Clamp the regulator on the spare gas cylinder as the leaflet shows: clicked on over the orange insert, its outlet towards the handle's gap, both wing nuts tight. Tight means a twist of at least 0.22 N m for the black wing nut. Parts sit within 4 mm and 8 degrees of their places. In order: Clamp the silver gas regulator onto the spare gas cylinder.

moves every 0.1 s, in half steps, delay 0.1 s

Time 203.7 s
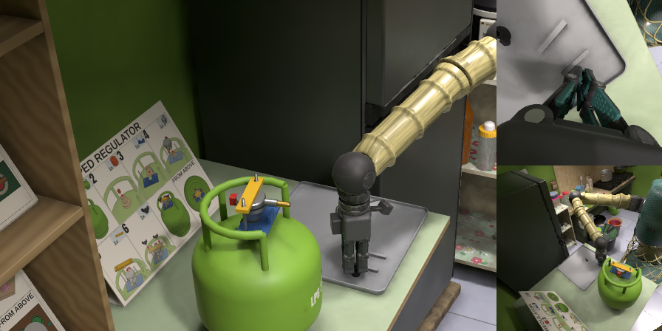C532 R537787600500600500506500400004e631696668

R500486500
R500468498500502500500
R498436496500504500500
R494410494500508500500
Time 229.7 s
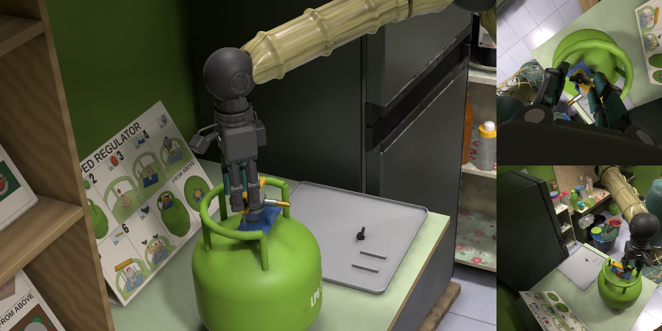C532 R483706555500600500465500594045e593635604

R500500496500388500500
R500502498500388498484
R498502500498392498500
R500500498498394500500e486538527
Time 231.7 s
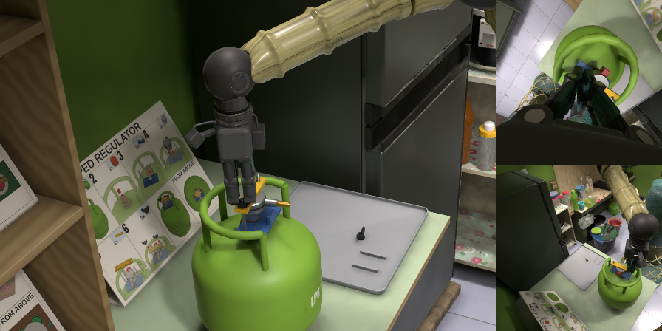C532 R483707555500600500516500599004e595630597

R502500500502618500500
R500500500502618498500e510464421
R500500500500608498539
R500500500502566500500
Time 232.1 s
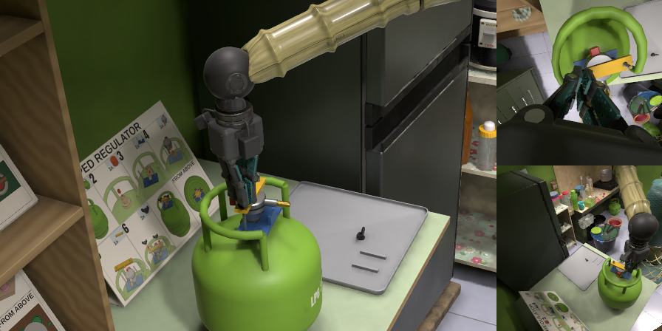C532 R483707555500600499587500549004e598621582

R500500502502522500500
hold
R500500500500492500500
R500500498500450500500e498510528
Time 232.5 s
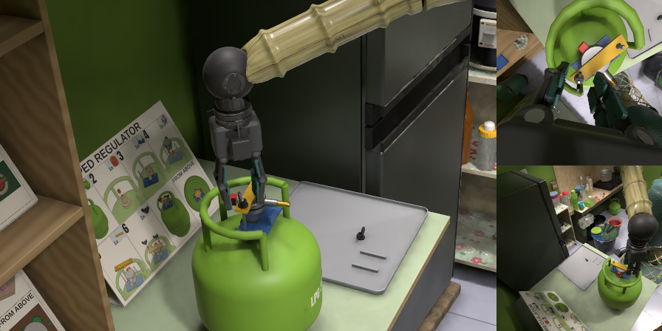C532 R483707555500600500598500521045e598619576

R500500498500404500500
R500500502500386500500
R500500502498384500500e489538573
R500500498498384500500
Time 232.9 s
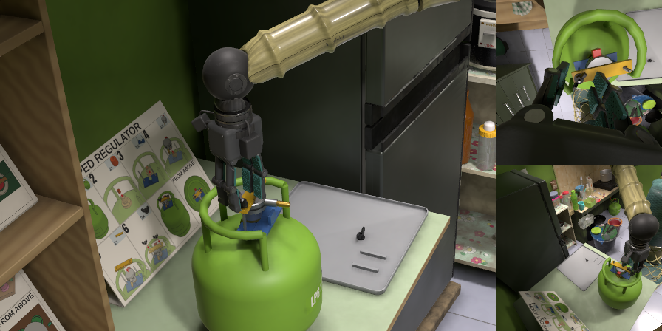C532 R483707555500600500568500573045e597624587

R500500496500384500500
R500502500500386500500e484542557
R500502500498388500500
R500500498498390500500
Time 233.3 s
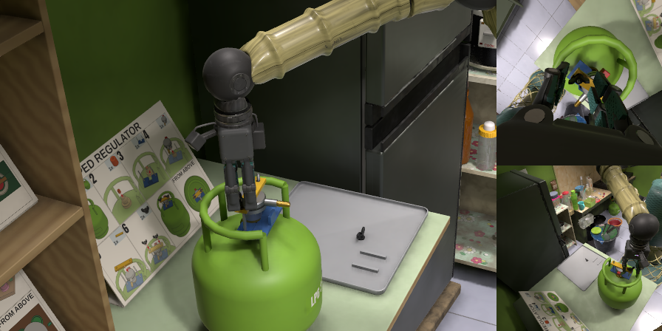C532 R483707555500600500487500599045e594633601

R500500498500390500500e483542539
R500500500500390498500
R500500498500390498484
R500500500498392500500e484540531
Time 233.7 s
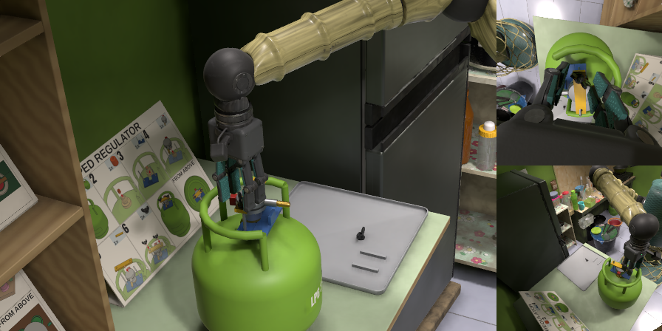C532 R483707555500600500411500546045e589645613

R500502500498392500500
R500500498500418500471
R500500498500462500500
hold
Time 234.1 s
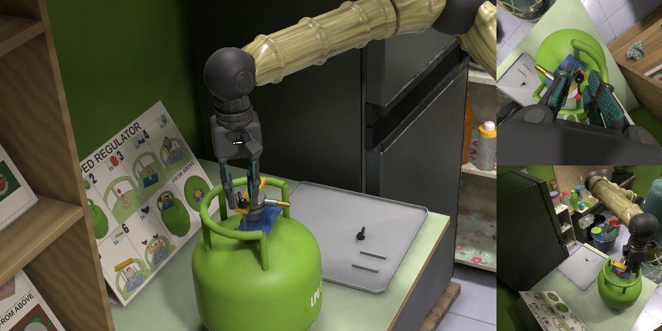C532 R483707555500600500402499483017e587651617

hold
R500498498500524498500
R500498498500568498500
R500498498500598500500
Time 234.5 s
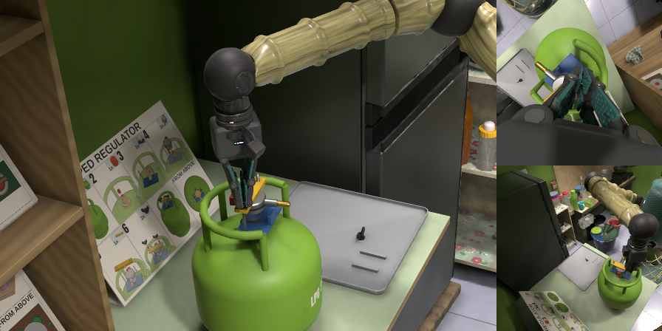C532 R483707555500600500401500486004e587651617

R502498498502608500500
R500498498500610500500e517452463
R500498500500610500500
R500498498502610500500
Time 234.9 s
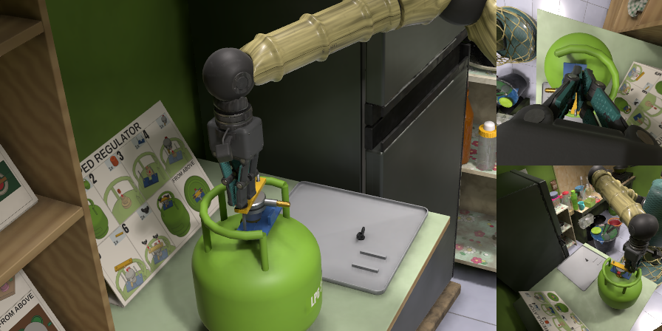C532 R483707555500600499421501561004e590642610

R500498498502610500500
R500498500502612500500
R500498500502614500500e518454441
R500498500502616500500
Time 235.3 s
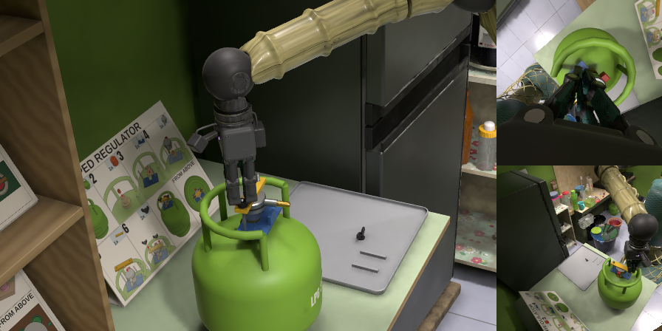C532 R483707555500600499494501600004e594633601

R500498500504616500500
R500498500502616500500e515458427
R500498500502616500500
R500498500504608500539
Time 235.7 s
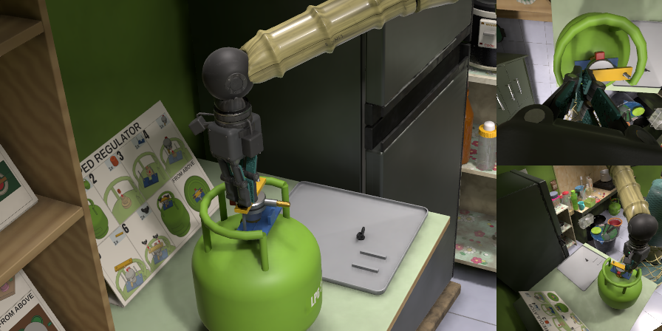C532 R483707555500600499574501567004e597624587

R500498500504566500500
R500498500502522502500
hold
R502500500500500500500
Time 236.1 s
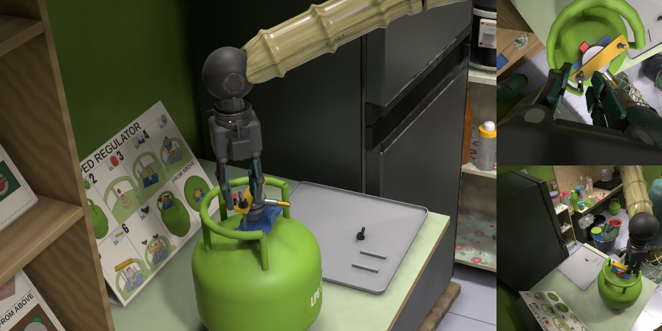C532 R483707555500600500598500521045e598619577

hold
R500500498500492500500
R500500500500450500500
R500500502500406500500e490524559
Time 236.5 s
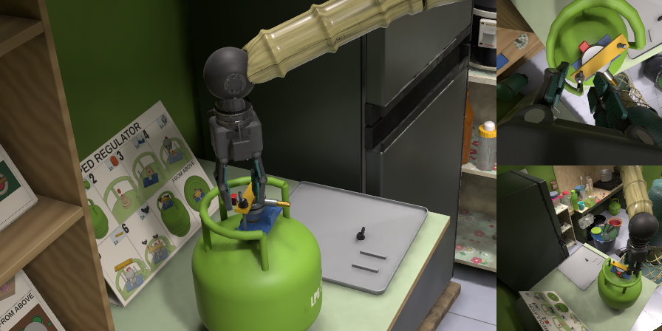C532 R483707554500600500597500524045e598619577

R498502502500386500500
R500500498500382500500
R500500498500384500500e487540565
R500500500498384500500
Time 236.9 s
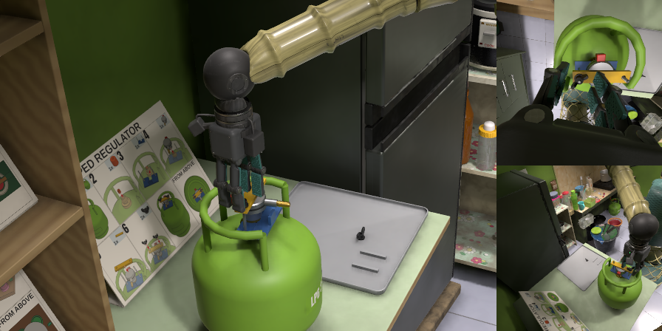C532 R483707554500600500550500586045e596626592

R500500500498386498500
R500502500500388498500e483542549
R500502498500390500500
R500500496498390500500
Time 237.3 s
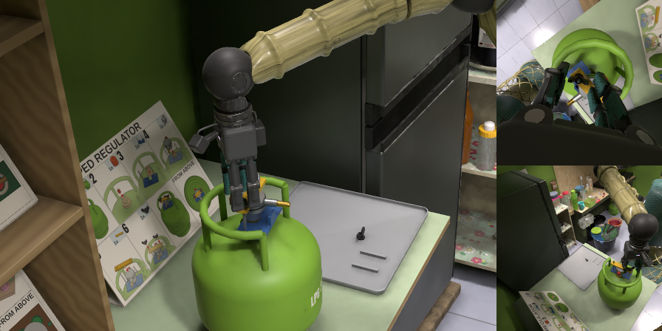C532 R483707555500600500456500590045e592638607

R500500500498390500500
R500500502500390500484e484540531
R500500498500392500500
R500500496500394498500
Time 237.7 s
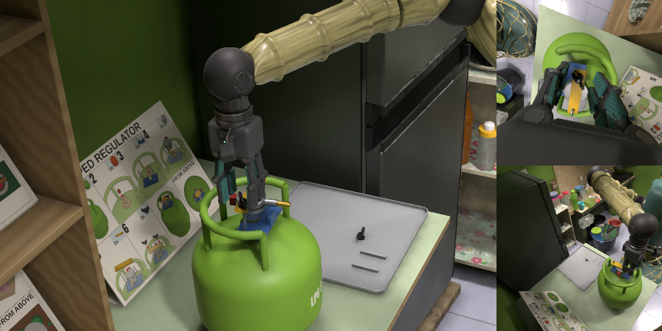C532 R483707555500600500407500535040e589645613

R500502500500418498471
R500502502500462500500
hold
R500500498500500500500
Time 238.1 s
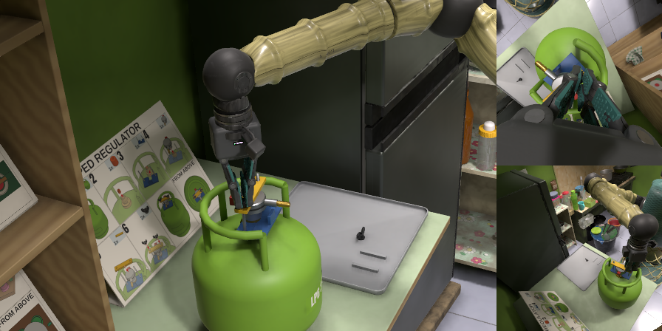C532 R483707555500600500402500479004e587652618

hold
hold
hold
hold
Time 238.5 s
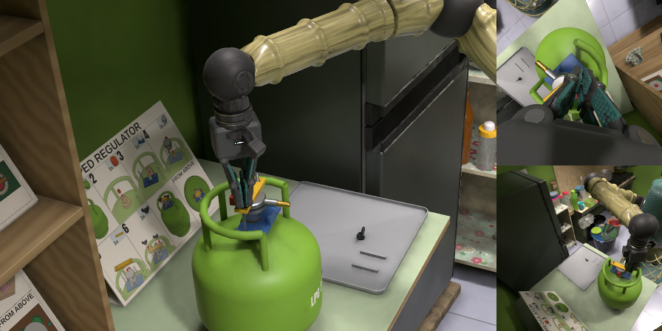C532 R483707555500600500402500479004e586652618

R500500498500538500500
R500500498500578500500
R500500498500590500500e514460473
R500500498500590500500
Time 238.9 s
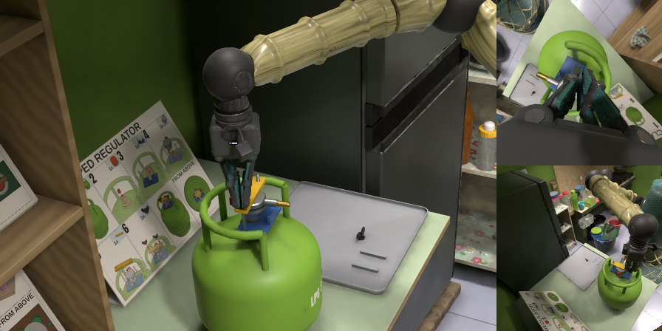C532 R483707555500600500401500516004e588649616

R502500498502590500500
R500500498502590500500
R500498498502590500500
R500498500500590500500
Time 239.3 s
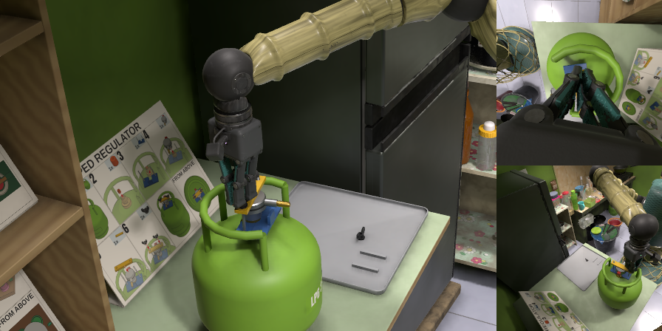C532 R483707555500600500435500576004e591641609

R500498500500590500500e515462461
R502498498502590500500
R502500498504592500500
R500500500502590500500
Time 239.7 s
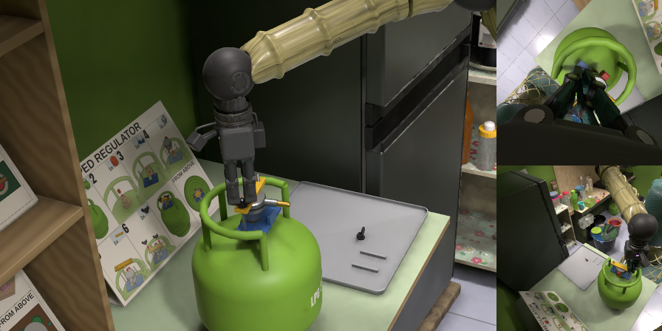C532 R483707555500600500499500600004e594633601

R500498500500590500500
R500498500502590500500e512466445
R500498500502590500500e511472451
R500500500502590500500e505488480
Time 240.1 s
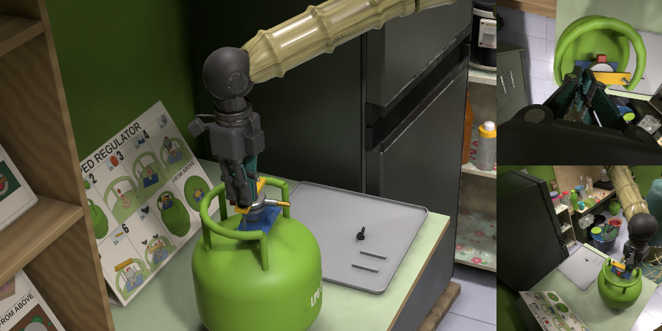C532 R483707555500600499563500577004e596626591

R500498500502590500500e500498498
R500498500502590500500e500500500
R500498500502592500500e501496490
R500498500502584500500e500498496
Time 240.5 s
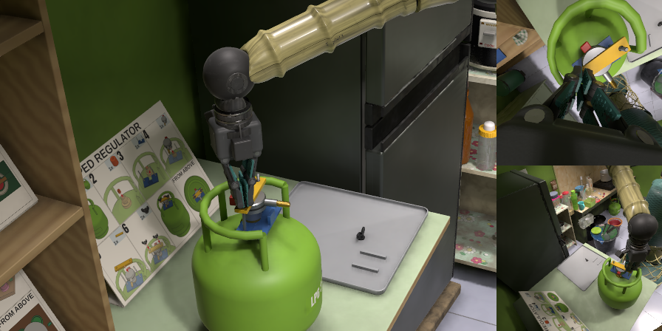C532 R483707555500600499598500519004e597625589

R500498500502552500500e498502502
hold
hold
hold
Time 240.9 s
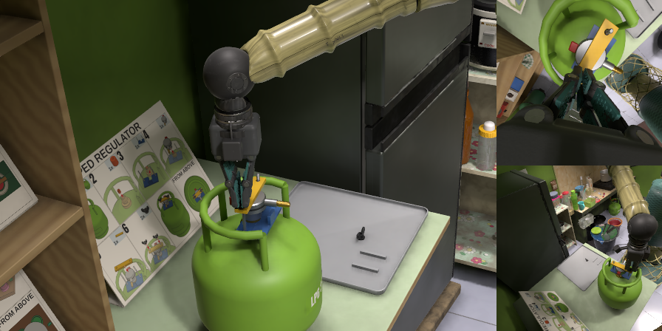C532 R483707555500600499599500487004e597625589

R500498500502500500521
hold
hold
hold
